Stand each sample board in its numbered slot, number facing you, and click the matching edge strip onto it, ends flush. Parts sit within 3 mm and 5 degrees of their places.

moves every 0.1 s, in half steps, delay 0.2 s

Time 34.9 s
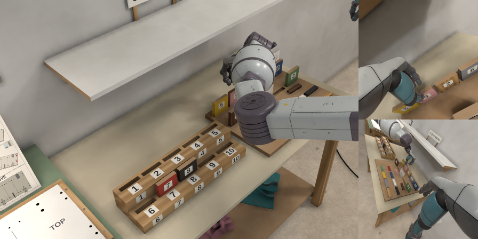C540 R685684618500600500401500514119t521486652i530630654m506630655e790686563 L542734587500600500567500425024t521464654i530420655m506420655e541671453

L498526499t500497500i500503500m500503500
L500524500t500493500i500506500m500506500
L502520501i500506500m500506500
L502514501t500494500i500507500m500506500
L500508500t500499499i500507499m500503499
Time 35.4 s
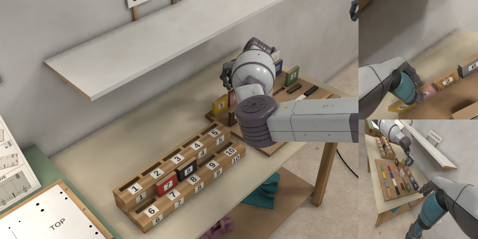C540 R685684618500600500401500514119t521486652i530630654m506630655e790686563 L542740586500600500567500426015t521460654i530424655m506424655e542674453

Lt501493497i500504498
Lt501486496i499506497m500503498
Lt502480494i499509496m500504498
Lt502482495m501505498
Lt502484495
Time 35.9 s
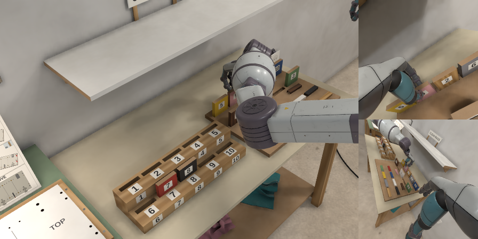C540 R685684618500600500401500514119t521486652i530630654m506630655e790686563 L542741587500600500567500426010t521457653i530427655m505427655e543675453

Li500511496
L500494500e497490501
L500490500
L500480500
L503476499
L502470501
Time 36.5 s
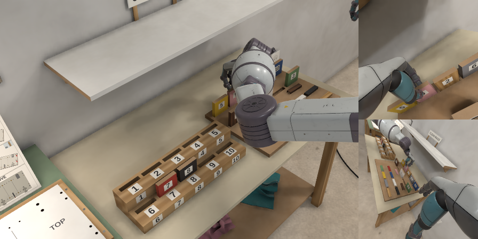C540 R685684618500600500401500514119t521486652i530630654m506630655e790686563 L542740586500600500567500426010t521457653i530427654m506427655e542673453

L500474500
L498484499
hold
L500500500
hold
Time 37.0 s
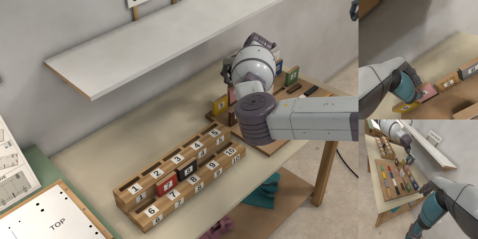C540 R685684618500600500401500514119t521486652i530630654m506630655e790686563 L542735586500600500567500426010t521457653i530427654m506427655e541671452

L502496501
L503480499
L506460494e491478495
L513442482e483470485
L524436468e480470474
L531438444e474476457
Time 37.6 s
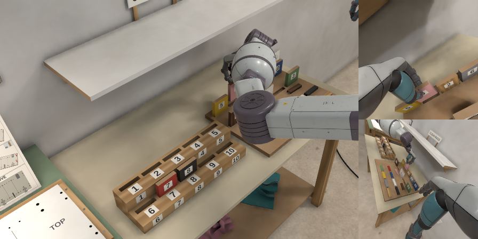C540 R685684618500600500401500514119t521486652i530630654m506630655e790686563 L543728585500600500567500426010t521457653i530427654m506427655e540668451

L535444425e472478442
L529460403e470484422
L520468391e471486411
L505478385e472490398
L493490382498500499500e476492391
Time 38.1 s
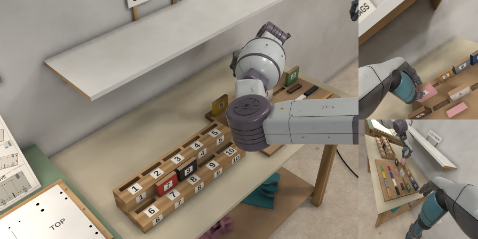C540 R685684618500600500401500514119t521486652i530630654m506630655e790686563 L550715566499600501567501426010t521457653i530427654m506427655e533663435

L479496383e480490384
L469498384497500501500e485488380
L457504388497500501500e492490379
L449506393499500502500e499488381
L441508395e504484379
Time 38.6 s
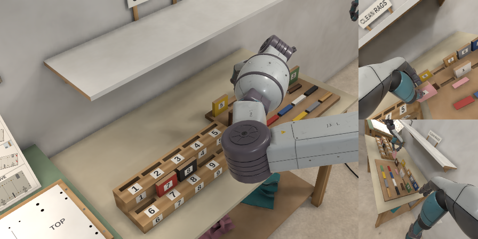C540 R685684618500600500401500514119t521486652i530630654m506630655e790686563 L546713539498600501567502426010t521457653i530427654m506427655e528661412

L435510399e509482382
L428512406e514482390
L425514411e518482399
L419518417e521482406
L414520421e522484415
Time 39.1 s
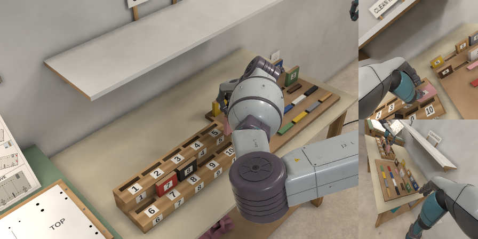C540 R685684618500600500401500514119t521486652i530630654m506630655e790686563 L528716512497600501567502426010t521457653i530427654m506427655e531657377

L417526432e519488432
L421532444e516494449
L441534463e511500469
L463536480502498501500e507504483
L485538491
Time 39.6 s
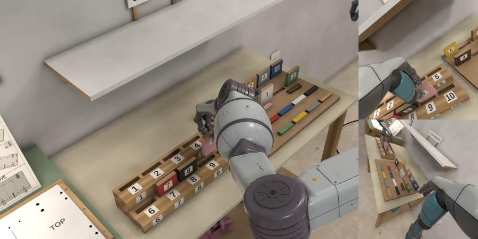C540 R685684618500600500401500514119t521486652i530630654m506630655e790686563 L508723496498600500567502426010t521457653i530427654m506427655e535654361

L494530499
L500520500m500506497
hold
hold
hold
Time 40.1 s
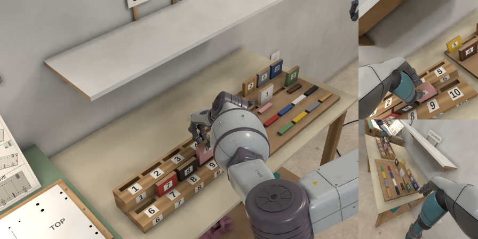C540 R685684618500600500401500514119t521486652i530630654m506630655e790686563 L506730495498600501568502426010t521457653i530427654m506427654e536656361

hold
L500506500499502502500
L501512498
L501514498
L500510500
L500508500
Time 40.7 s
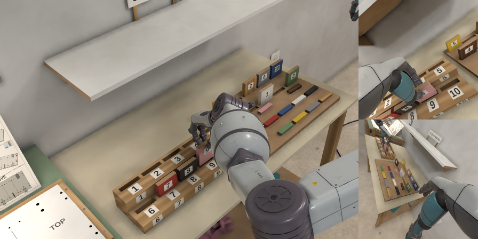C540 R685684618500600500401500514119t521486652i530630654m506630655e790686563 L506731494497600500567503426010t521457653i530427654m506427654e536657361

L502508501
L500510500
L500510500
hold
L500506500
